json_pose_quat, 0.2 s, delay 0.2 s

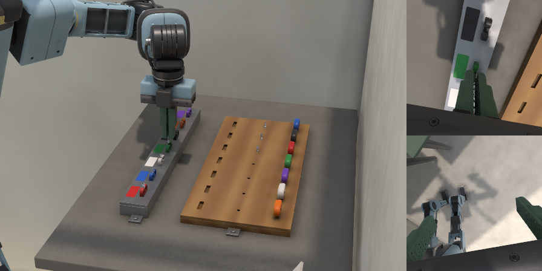R 331 -320 332, 0 0 -100, 0 -100 0, 110. L 317 425 73, 0 0 -100, 83 56 0, 4. Base. Camera 1327 -462 720, -64 63 -44, 70 72 1
{"right": {"position": [0.331, -0.320, 0.332], "rotation": [0.000, 1.000, 0.000, 0.000], "gripper": 0.110}, "left": {"position": [0.317, 0.425, 0.073], "rotation": [0.002, -0.468, -0.884, 0.001], "gripper": 0.004}, "base": [0.000, 0.000, 0.000]}

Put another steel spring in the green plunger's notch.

{"left": {"position": [0.317, 0.425, 0.063], "gripper": 0.000}}
